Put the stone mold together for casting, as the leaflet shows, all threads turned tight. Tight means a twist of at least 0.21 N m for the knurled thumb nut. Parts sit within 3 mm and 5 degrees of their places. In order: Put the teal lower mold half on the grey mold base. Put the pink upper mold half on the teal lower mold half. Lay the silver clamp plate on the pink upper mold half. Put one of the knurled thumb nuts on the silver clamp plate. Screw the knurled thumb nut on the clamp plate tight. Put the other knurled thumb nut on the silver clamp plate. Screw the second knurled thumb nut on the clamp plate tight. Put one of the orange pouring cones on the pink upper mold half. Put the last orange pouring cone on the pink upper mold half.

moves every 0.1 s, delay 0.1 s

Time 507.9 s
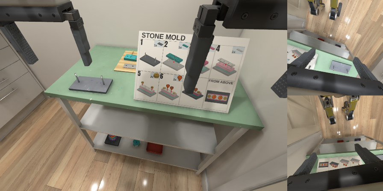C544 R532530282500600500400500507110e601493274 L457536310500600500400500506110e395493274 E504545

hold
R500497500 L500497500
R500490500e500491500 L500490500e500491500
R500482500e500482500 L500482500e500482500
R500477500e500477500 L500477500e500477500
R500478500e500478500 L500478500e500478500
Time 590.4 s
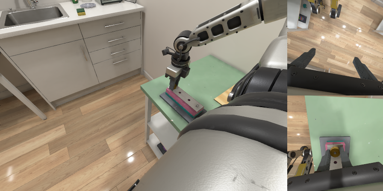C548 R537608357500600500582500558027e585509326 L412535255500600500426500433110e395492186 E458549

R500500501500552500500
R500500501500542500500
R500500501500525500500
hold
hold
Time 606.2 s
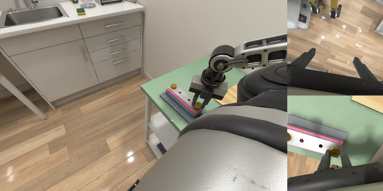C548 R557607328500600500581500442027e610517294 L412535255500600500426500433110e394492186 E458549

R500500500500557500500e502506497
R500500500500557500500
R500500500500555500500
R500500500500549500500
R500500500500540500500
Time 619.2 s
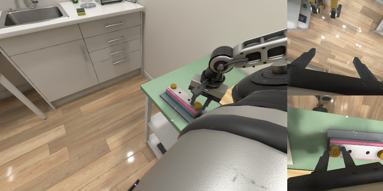C548 R557607328500600500416500554037e607511297 L412535255500600500426500433110e395492186 E458549

R500500500500523500500
R500500500500545500500
R500500500500556500500
R500500500500560500500e503505497
R500500500500560500500
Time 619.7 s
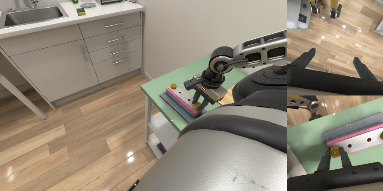C548 R557608328500600500471500596027e608512297 L412535255500600500426500433110e395492186 E458549

R500500500500560500500
R500500500500560500500e502504498
R500500500500560500500
R500500500500560500500
R500500500500560500500e502505497
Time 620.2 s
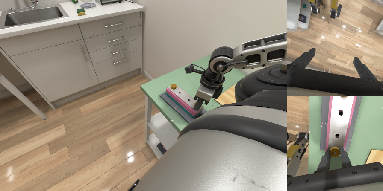C548 R557608328500600500572500569027e608514296 L412535255500600500426500433110e394492186 E458549

R500500501500560500500
R500500501500560500500
R500500501500560500500
R500500501500560500500e503505497
R500500501500560500500
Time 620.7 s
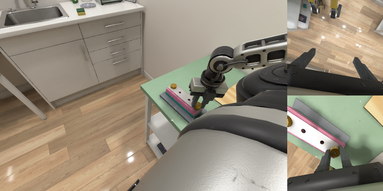C548 R557607328500600500598500478027e609515295 L412535255500600500426500433110e395491186 E458549

R500500501500560500500
R500500501500560500500
R500500500500561500500e502505497
R500500500500559500500
R501500500500552500500
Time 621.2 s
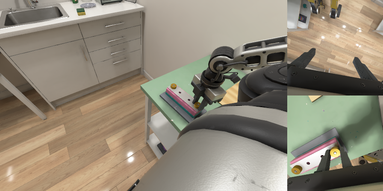C548 R557607328500600500524500403027e610518294 L412535255500600500426500433110e395491186 E458549

R501500500500542500500
R500500500500525500500
hold
hold
R501500500500500500500
